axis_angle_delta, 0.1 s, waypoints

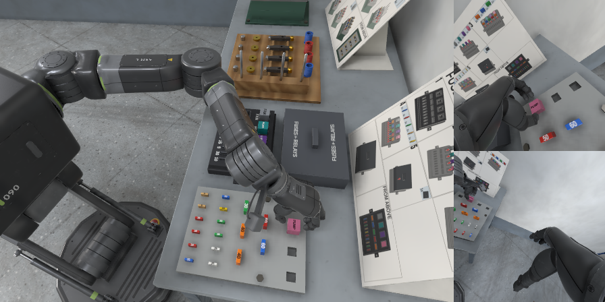R 396 -185 322, 0 0 -100, 100 0 0, 96, tips 15 -12 123, 21 106 124, 4 106 125, -13 107 122, -28 104 102. L 661 187 43, -1 -1 -100, -96 -27 1, 38, tips 15 -20 124, 24 -73 126, 6 -73 125, -10 -40 66, -22 -39 60. Base. Camera 663 -86 655, -30 51 -81, 90 43 -6

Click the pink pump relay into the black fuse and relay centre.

right position: 0.0 0.0 0.0
left position: 0.2 0.1 -1.8; gripper: 2.9; thumb: 0.0 -0.4 0.1; index: 0.0 0.6 0.0; middle: 0.0 0.5 0.1; ring: 0.0 0.0 0.0; little: 0.0 0.0 -0.1
base: 0.0 0.0 0.0
